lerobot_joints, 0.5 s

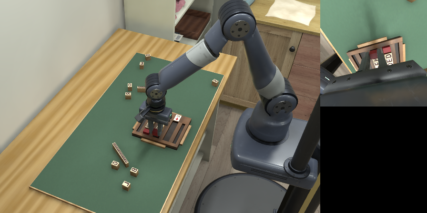R joints -22 37 94 0 49 -64, 458 164 66, 0 0 -100, 100 -6 0, 23. Torso joints 528. Base. Camera 151 1019 1079, 23 -68 -70, -94 -33 1
{"j1.pos": -22.5, "j2.pos": 36.9, "j3.pos": 94.0, "j4.pos": -0.2, "j5.pos": 48.8, "j6.pos": -63.8, "grip.pos": 21, "t1.pos": 528.3, "forward.pos": 0.0, "left.pos": 0.0, "turn_left.pos": 0.0}

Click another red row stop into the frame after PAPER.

{"j1.pos": -21.9, "j2.pos": 38.4, "j3.pos": 94.9, "j4.pos": -0.3, "j5.pos": 46.4, "j6.pos": -64.3, "grip.pos": 9, "t1.pos": 528.3, "forward.pos": 0.0, "left.pos": 0.2, "turn_left.pos": 0.0}
